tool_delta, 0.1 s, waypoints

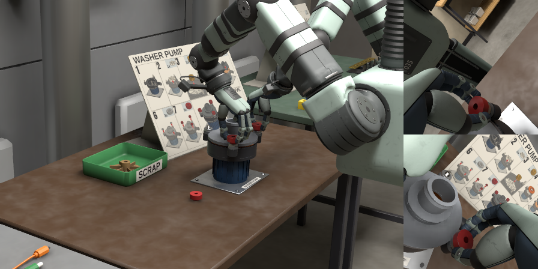R 159 506 1620, -1 100 0, -64 -1 77, 23, tips 13 22 104, 20 57 105, 5 57 105, -8 36 46. L 91 505 1514, 1 100 0, -83 1 56, 22, tips 14 -22 104, 20 -56 105, 5 -57 106, -9 -36 47. Base. Camera 643, 1 32 95, 100 -3 0

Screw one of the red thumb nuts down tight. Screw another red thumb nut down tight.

R500500500500499502485t500501500i500501500m500501500r500499501 L500500501500500503486t501500500i500500500m500499500r500501500 B500500500
